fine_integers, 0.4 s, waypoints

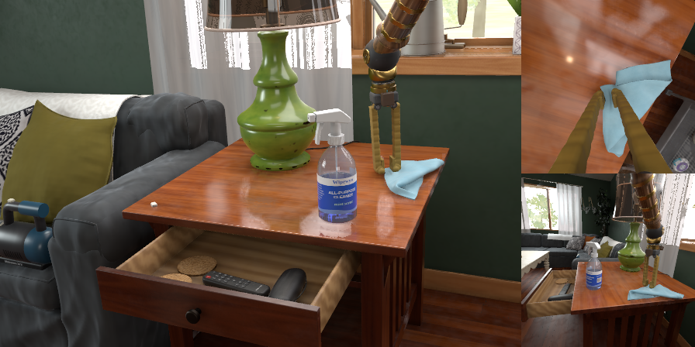R 887 609 656, 3 -5 -100, 48 -88 5, 19. Camera -645 274 1188, 85 41 -33, 41 -91 -7
88725,60869,65557,29935,7642,220,1944

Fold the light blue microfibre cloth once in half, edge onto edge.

88618,60913,64986,30101,7688,125,562
